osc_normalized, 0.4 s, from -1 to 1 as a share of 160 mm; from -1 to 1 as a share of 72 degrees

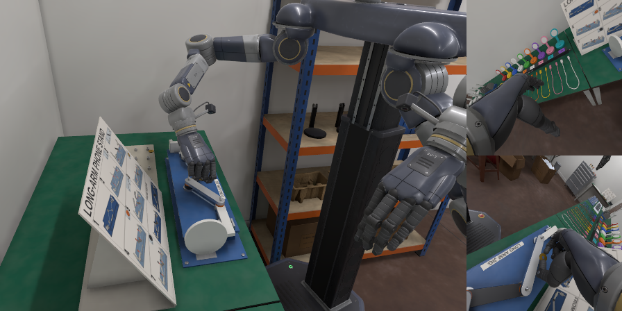R 432 -90 107, 0 0 -100, -17 99 0, 6, tips 18 31 107, 18 60 108, 6 44 67, -10 41 59, -21 41 53. L 337 398 279, 0 0 -100, -100 0 0, 96, tips 15 12 123, 21 -106 124, 4 -106 125, -13 -107 122, -28 -104 102. Base. Camera 781 628 613, -47 -75 -47, -87 50 6

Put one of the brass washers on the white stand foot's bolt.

[-0.118, 0.363, -0.048, 0.002, -0.002, 0.182, 1.00, 0.000, 0.000, 0.000, 0.000, 0.000, 0.000, 0.000, 0.000, 0.000, 0.000, 0.000, 0.000, 0.000, 0.000, 0.000, 0.001, 0.003, -0.001, 0.000, 0.000, 0.000, -1.00, 0.000, 0.000, 0.000, 0.000, 0.000, 0.000, 0.000, 0.000, 0.000, 0.000, 0.000, 0.000, 0.000, 0.000, 0.000, 0.000, 0.000, 0.000]
